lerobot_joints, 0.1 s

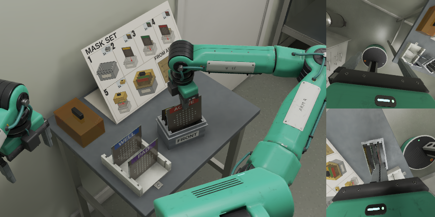R joints 10 102 -5 120 -81 94 -30, 404 -508 1041, -5 -10 -99, -84 54 -1, 2. L joints 113 11 -87 82 -68 100 -107, 561 -37 1188, 0 0 -100, 0 -100 0, 110. Torso joints 610. Base. Camera 26 244 1954, 35 -57 -74, -85 -53 1
{"right_j1.pos": 9.9, "right_j2.pos": 102.0, "right_j3.pos": -4.7, "right_j4.pos": 119.7, "right_j5.pos": -80.7, "right_j6.pos": 94.0, "right_j7.pos": -29.7, "right_grip.pos": 1, "left_j1.pos": 113.3, "left_j2.pos": 11.1, "left_j3.pos": -87.4, "left_j4.pos": 81.7, "left_j5.pos": -68.2, "left_j6.pos": 99.9, "left_j7.pos": -106.9, "left_grip.pos": 100, "t1.pos": 609.7, "forward.pos": 0.0, "left.pos": 0.0, "turn_left.pos": 0.0}

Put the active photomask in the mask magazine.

{"right_j1.pos": 17.7, "right_j2.pos": 103.3, "right_j3.pos": -16.4, "right_j4.pos": 120.0, "right_j5.pos": -80.3, "right_j6.pos": 87.7, "right_j7.pos": -31.9, "right_grip.pos": 0, "left_j1.pos": 113.2, "left_j2.pos": 11.1, "left_j3.pos": -87.4, "left_j4.pos": 81.8, "left_j5.pos": -68.3, "left_j6.pos": 99.8, "left_j7.pos": -106.8, "left_grip.pos": 100, "t1.pos": 610.6, "forward.pos": 0.0, "left.pos": 0.0, "turn_left.pos": 0.0}
